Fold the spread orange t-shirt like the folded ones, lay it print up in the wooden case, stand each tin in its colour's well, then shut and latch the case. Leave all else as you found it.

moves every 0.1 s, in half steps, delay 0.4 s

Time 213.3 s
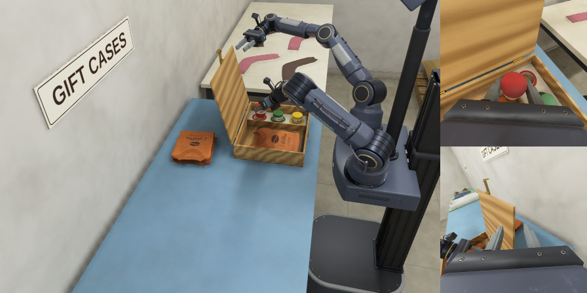C538 R516692690431530434435512575044e618676679 L537748644452570552573499568049e564668546

L501510532500502502500
L502512530500502502500
L502512528500502500500
L502514526500502500500
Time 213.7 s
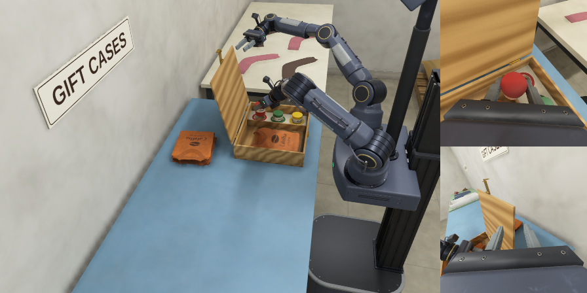C538 R516692690431530434435512575044e618676679 L537749649453571553574499567049e565671551

L502516524500504500500
L502518520
L502522518
L502524516e498526516
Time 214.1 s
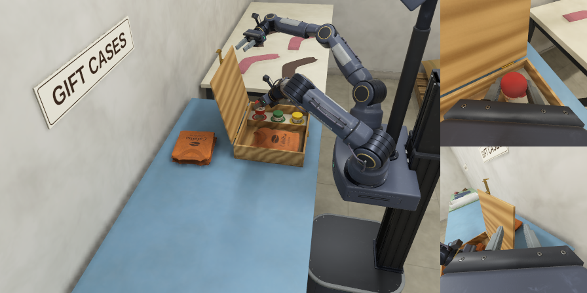C538 R516692690431530434435512575044e618676679 L537752656453571553575500566049e566675556

L502526510
L500520506
L502514504
L502508502
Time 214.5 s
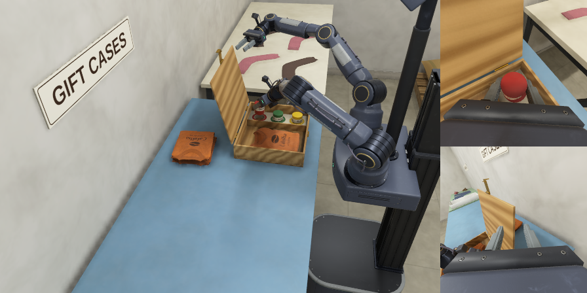C538 R516692690431530434435512575044e618676679 L537756661454571553576500565049e566679559

hold
hold
hold
L502502496
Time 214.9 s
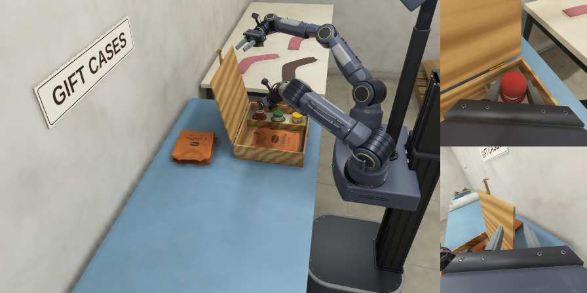C538 R516692690431530434435512575044e618676679 L537760663454571553576500565049e566683562

L502504496
L500506496
L500506496
L500508498
L502508498
